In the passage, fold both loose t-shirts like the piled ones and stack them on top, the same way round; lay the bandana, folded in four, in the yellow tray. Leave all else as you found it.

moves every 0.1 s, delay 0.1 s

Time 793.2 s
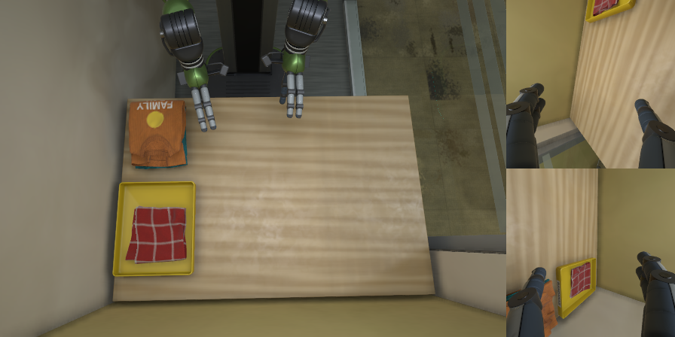C577 R474703330522556420510417445126t500424646i512574647m488574647e444687443 L528703340494560421489579561126t500575645i512426646m488426646e558687450

hold
hold
hold
hold
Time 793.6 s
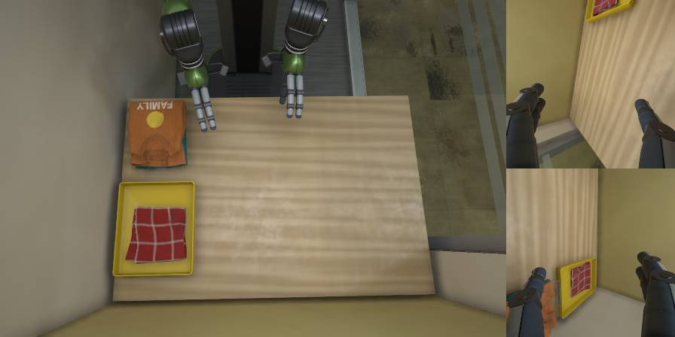C577 R474703330522556420510417445126t500424646i512574647m488574647e444687443 L528703340494560421489579561126t500575645i512426646m488426646e558687450

hold
hold
hold
hold
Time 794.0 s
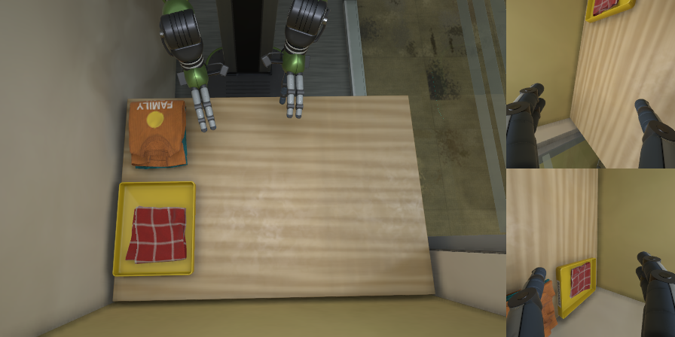C577 R474703330522556420510417445126t500424646i512574647m488574647e444687443 L528703340494560421489579561126t500575645i512426646m488426646e558687450

done
